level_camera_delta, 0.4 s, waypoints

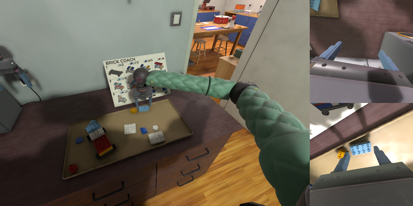R -69 558 610, 0 100 0, 99 0 16, 71. L -653 345 504, 0 100 0, -98 0 -21, 110. Camera 607, 0 66 75, 100 0 0

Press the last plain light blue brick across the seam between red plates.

R499526500500500501496 L500500500500500500500
